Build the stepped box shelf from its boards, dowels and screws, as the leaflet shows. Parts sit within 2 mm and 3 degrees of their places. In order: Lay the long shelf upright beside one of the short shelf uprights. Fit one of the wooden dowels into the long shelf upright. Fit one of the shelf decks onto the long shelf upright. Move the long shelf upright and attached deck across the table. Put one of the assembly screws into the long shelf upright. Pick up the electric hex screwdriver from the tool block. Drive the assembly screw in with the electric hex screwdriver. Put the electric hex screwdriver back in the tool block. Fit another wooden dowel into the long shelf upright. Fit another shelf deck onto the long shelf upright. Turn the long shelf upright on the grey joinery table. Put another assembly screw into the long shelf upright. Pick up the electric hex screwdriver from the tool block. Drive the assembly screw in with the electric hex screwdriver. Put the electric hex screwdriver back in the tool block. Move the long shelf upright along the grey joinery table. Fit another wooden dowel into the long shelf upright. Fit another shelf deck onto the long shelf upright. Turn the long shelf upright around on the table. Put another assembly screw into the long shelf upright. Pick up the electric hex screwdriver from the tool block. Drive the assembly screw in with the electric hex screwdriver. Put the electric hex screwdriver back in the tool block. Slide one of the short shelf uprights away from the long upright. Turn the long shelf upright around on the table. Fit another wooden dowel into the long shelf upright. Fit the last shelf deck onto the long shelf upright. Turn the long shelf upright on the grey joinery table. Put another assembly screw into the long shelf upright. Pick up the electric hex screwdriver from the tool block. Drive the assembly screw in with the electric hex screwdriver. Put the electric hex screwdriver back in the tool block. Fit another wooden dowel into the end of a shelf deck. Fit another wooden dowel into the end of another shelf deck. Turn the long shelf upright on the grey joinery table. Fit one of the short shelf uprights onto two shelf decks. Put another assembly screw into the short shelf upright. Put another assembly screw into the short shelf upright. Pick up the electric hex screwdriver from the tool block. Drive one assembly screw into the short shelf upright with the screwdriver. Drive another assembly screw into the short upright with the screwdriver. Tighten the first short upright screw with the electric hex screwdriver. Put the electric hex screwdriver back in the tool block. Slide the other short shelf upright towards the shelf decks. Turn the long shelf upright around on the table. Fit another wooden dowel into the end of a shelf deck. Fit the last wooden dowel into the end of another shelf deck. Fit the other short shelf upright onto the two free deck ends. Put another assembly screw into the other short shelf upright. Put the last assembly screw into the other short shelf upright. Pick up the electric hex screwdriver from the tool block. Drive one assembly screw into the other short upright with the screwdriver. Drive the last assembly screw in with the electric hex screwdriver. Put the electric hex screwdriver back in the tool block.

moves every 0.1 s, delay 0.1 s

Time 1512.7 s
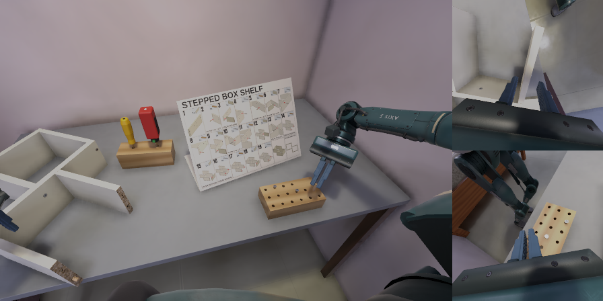C541 R561615345457571445420499561006e608547309 L388602298494600502472500404040e370528228 E478542

R453496496520483506500e500493501 L520491541
R444497496523480508500e495494506 L523492548
R440500497525478509500 L526494552
R439503498525478509500 L526498553
R438505499525479509500 L526502552500500499500
